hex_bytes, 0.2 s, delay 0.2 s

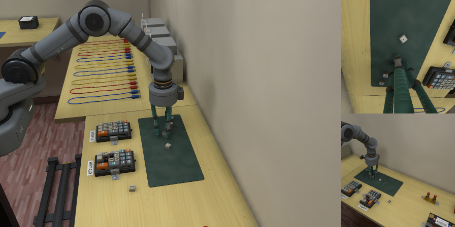R -30 668 910, 0 100 1, -44 1 -90, 31. Base. Camera 687, 0 54 84, 100 1 0

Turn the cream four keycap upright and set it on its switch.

7FC7F8802800800800DDD800800800
